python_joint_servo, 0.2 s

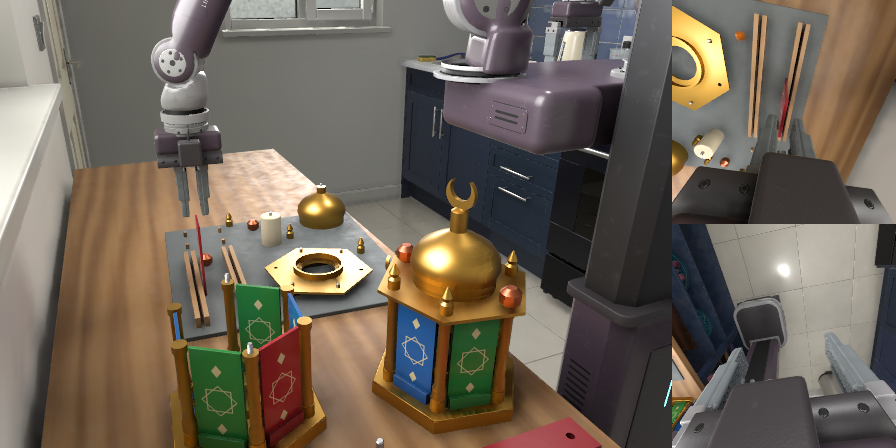R joints 13 0 24 122 0 34 -13, 330 -248 328, 0 0 -100, 0 -100 0, 94. L joints 67 42 30 79 0 29 108, 226 587 156, 0 0 -100, 9 100 0, 18. Torso joints 862. Base. Camera -602 691 464, 85 -36 -39, -39 -92 0
right.servo_j([0.219, -0.007, 0.423, 2.126, 0.001, 0.600, -0.220])
right.gripper.move(0.094)
left.servo_j([1.174, 0.734, 0.521, 1.380, -0.007, 0.502, 1.881])
left.gripper.move(0.018)
torso.move(0.862)
base.move(0.000, 0.000, 0.000)

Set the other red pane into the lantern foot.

left.servo_j([1.174, 0.734, 0.521, 1.380, -0.007, 0.501, 1.879])
